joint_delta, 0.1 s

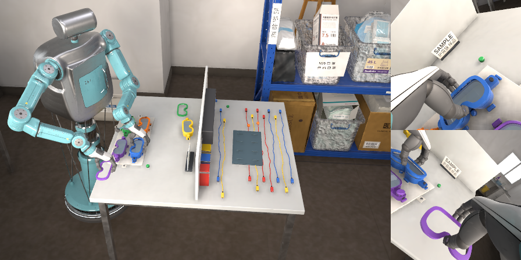R joints 54 73 -83 106 53 -28 25, 440 -337 91, 0 1 -100, 92 40 0, 47, tips 15 16 124, 21 77 126, 4 78 125. L joints 45 -8 -71 69 5 -93 89, 449 -62 54, -10 -3 -99, -92 -39 11, 47, tips 15 -15 124, 21 -77 125, 4 -77 125. Torso joints 388. Base. Camera 1548 -1473 1483, -37 71 -60, 88 47 1

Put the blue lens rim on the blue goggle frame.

R500499500498501501499485t500511499i500494498m500496500 L508503482494516508514485t500489498i501506499m500504499
